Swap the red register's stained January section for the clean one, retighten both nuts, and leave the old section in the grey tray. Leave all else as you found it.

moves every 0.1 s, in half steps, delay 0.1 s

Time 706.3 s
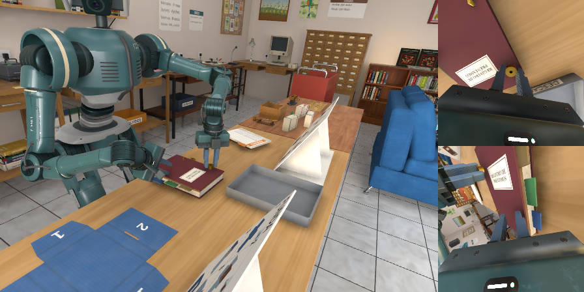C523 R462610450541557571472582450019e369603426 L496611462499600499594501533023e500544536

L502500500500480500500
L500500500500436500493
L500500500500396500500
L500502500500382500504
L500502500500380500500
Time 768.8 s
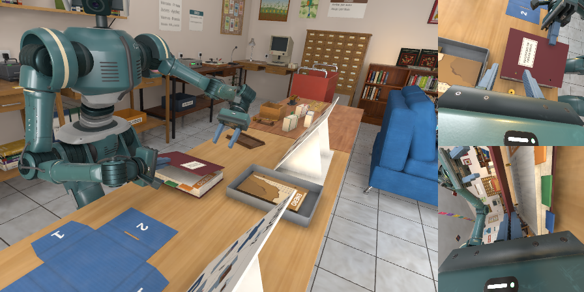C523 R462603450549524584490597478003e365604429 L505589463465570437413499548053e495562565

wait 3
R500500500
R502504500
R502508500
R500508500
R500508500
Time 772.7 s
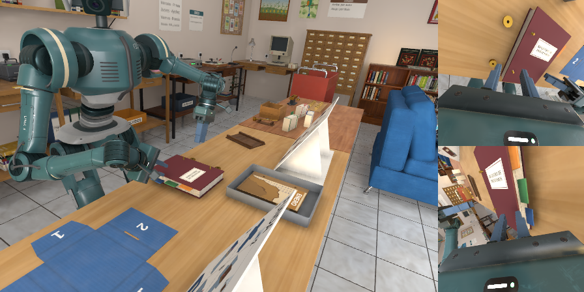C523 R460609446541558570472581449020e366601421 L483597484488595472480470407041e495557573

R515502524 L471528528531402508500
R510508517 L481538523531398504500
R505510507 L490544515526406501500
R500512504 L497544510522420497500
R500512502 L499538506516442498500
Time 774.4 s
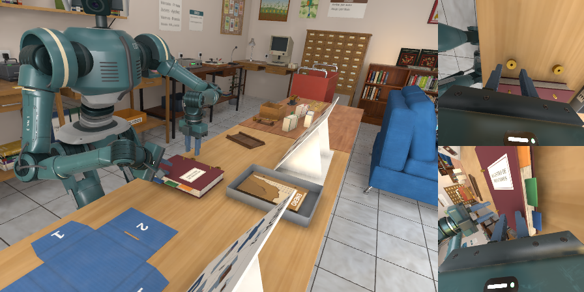C523 R462610451542557570473582449019e368602423 L477613490501600499582499443038e492568564

L502528500500488502500
L502528500500490502500
L502524500500494500500
L502520500500496500500
L500512500
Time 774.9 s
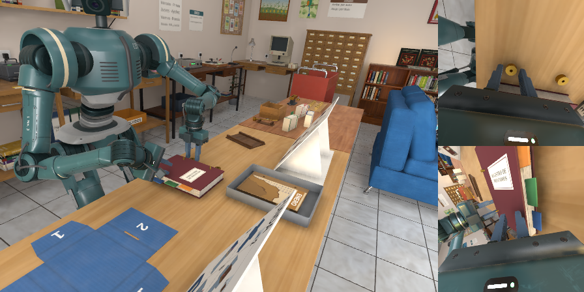C523 R462610451542557570473582449019e368602423 L477620490499600499587500450035e490571564

L500508500
hold
hold
L502500500500500500483
hold
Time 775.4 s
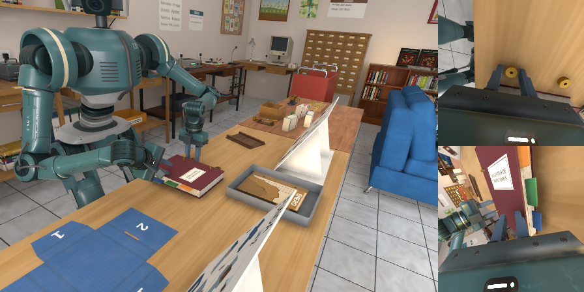C523 R462610451542557570473582449019e368602423 L477621490499600499587501451035e489572565

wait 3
L502500500500500500492
hold
hold
L500492498500502500500
L500480498500504500500
L500462498500506500500
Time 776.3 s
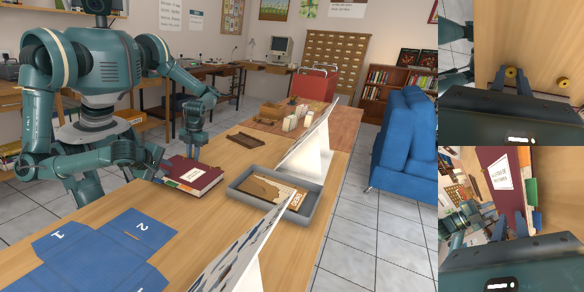C523 R462610451542557570473582449019e368602423 L478621490499600499587500450023e489571565

L498450496500508500500
L492446485500512500500
L484450472500514502500
L476464457500512502500
L469478447500512500500
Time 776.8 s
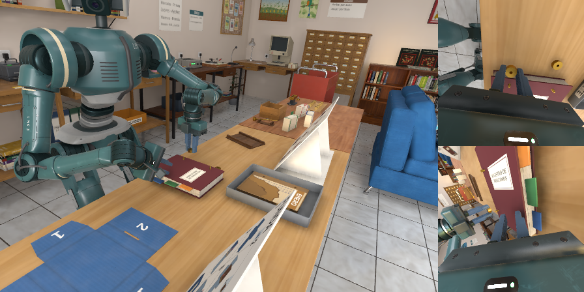C523 R462610451542557570473582449019e368602423 L475608487499600499582500442023e492568559

L469488449500510500500e504496437
L477494459500508500500e502496449
L487498473
L494500487500502500500
hold
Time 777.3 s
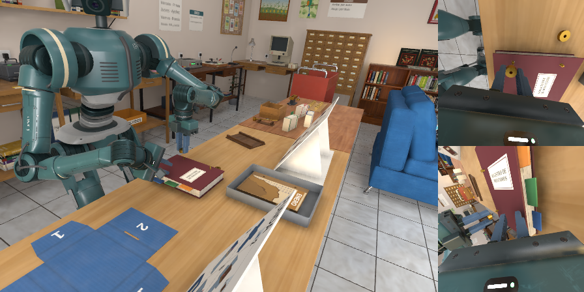C523 R462610451542557571473582450019e368602423 L469605476499600500577500436023e493568545

hold
hold
L500502500
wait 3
L502502500
L504504501
L506508503
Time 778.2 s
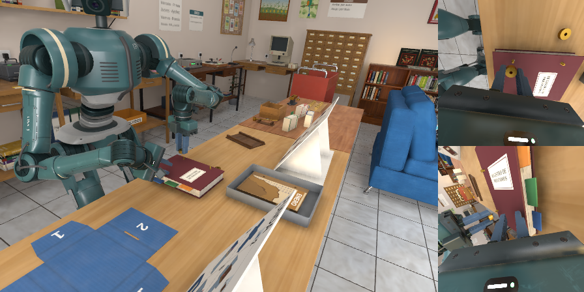C523 R462610451542557571473582449019e368602423 L468605476499600499577500436023e493568545

L506510503
L504508503
L504508503
L504508503
L504510503
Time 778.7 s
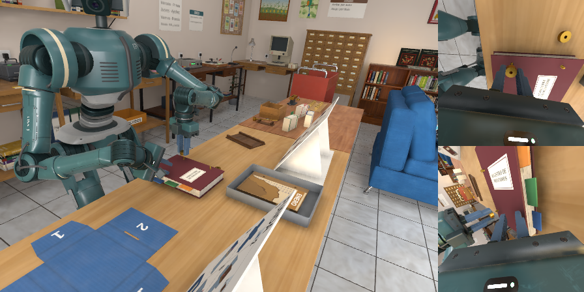C523 R462610451542557571473582449019e368602423 L470607476499600499577500436023e493568546

L504510503
L502510502
L502510500
L502510498
L502510500
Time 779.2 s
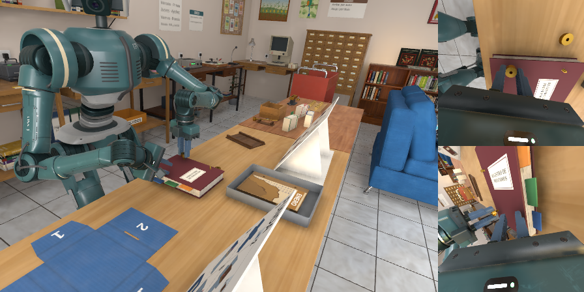C523 R462610451542557571473582449019e368602423 L470610477499600499577500436023e492569548

L500510500
L500510500
hold
R500500500500500500500 L500500500
hold
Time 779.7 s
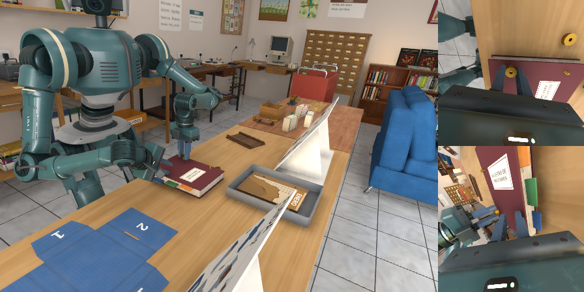C523 R462610451542557571473582449019e368602423 L470612477499600499577500436023e492570548

hold
hold
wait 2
R500506500 L500502500500550500500
R500508500 L502502500500598500500
L502502500500616500500
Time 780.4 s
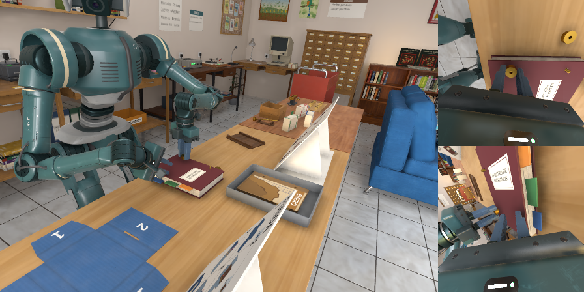C523 R462610451542557571473582450020e368602423 L470612477499600499567500426023e493569548

L502502500498614500500
L502502500498616500500
L502502500500614500500
L502502500500612500500
L502502500500612500500
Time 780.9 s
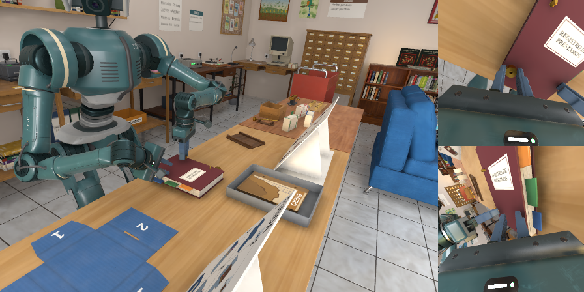C523 R462610451542557571474582450019e368602423 L470612477499600500467499406023e496561547

L502502500500614500500
L502502500500614502500
L502502500500614502500
L502502498500616502500
L502502498498614500500
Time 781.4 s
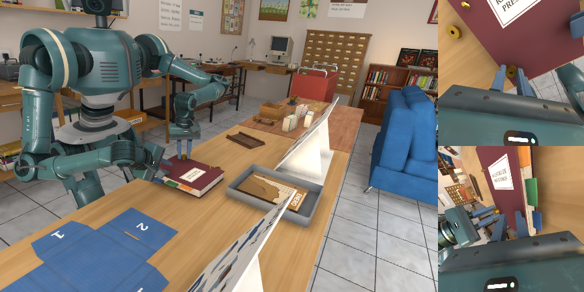C523 R462610451542557571474582450019e368602423 L470612477499600500401499484023e499555546

L502502498498612500500
L502502498500614502500
L502502498500616500500
L502500498500616500500
L502500498500614500500
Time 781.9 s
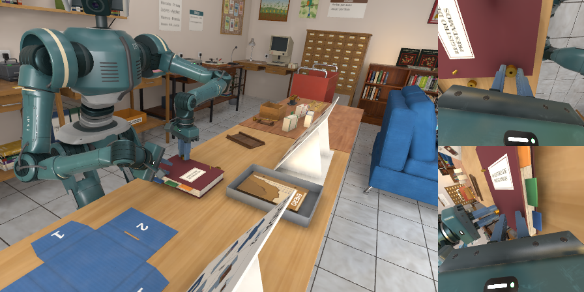C523 R462610451542557571474582450019e368602423 L470612477499600500438500578023e501549545

R500508500 L502500498500614500500
L502500498500614502500
L502500498500616502500e505474495
L504500498500614500500
L504500498500614500500
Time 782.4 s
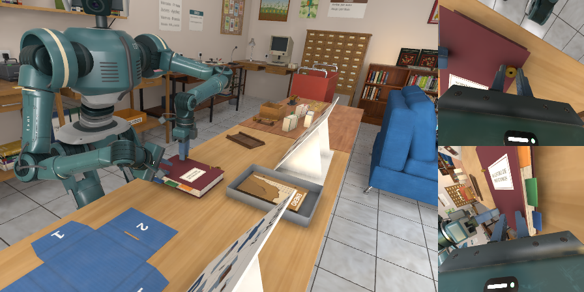C523 R462610451542557571474582450019e368602423 L470612477499600500539501592023e502544544

L504500498500614500500
L504500498498614500500
L504500498498608500510
L504500498500568500508
L500502500500524500500
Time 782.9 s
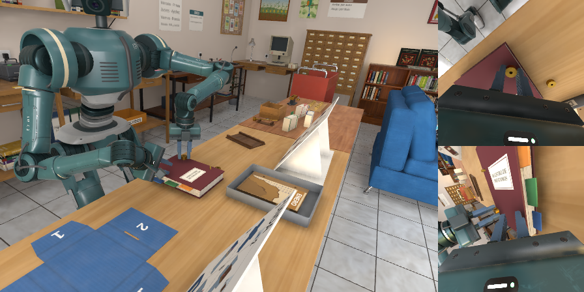C523 R462610451542557571474582450019e368602423 L470612477499600499599501513027e502539543

hold
L500500500500492500500
L500500500500450500500
L500500500500406500500
L500500500500384500500
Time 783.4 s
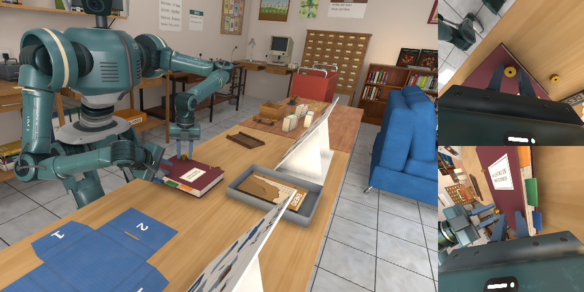C523 R462610451542557571474582450019e368602423 L470612477499600499598501517031e502540543

L502500498500380500500
L500502500500380500500
L500500500500380500500e499512504
L500500500500382500500
L502500500500382500500
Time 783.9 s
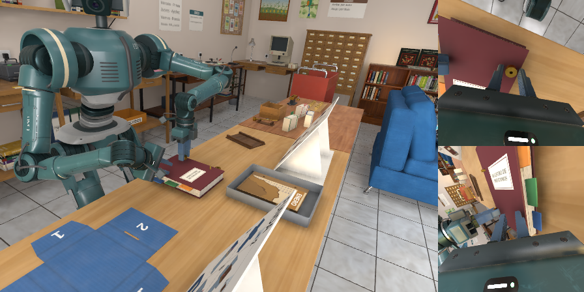C523 R462610451542557571474582450019e368602423 L470612477499600499528501596031e502544544

L500502500500378500500
L500500500500380500500
L500500500500378500500
L500500500500382500500
L500502500502382500500
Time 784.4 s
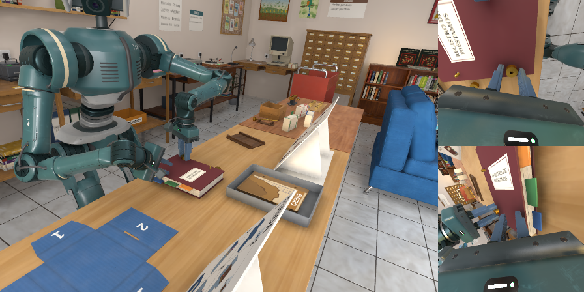C523 R462610451542557571474582450019e368602423 L470612477499600499426500567031e501550546

L500502500502380500500
L500500498500380500500
L500500500500380500500
L500500500500380498500
L500502500502380498500e492520501
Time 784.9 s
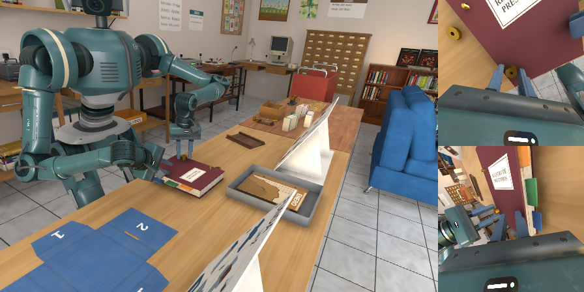C523 R462610451542557571474582450019e368602423 L470612477499600499407498463031e499557547

L500502500502380500500
L500500500500380500500
L500500500500380500500
L500500498500382500500
L500502500502380500500
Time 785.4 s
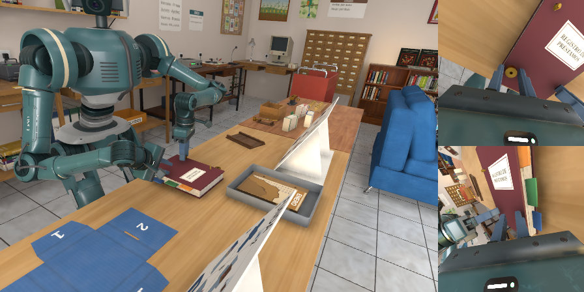C523 R462610451542557571474582450019e368602423 L470612477499600499493499400031e496563548

L500502500502388500489
L500502500500428500500
hold
L500500500
L500500500502508500500
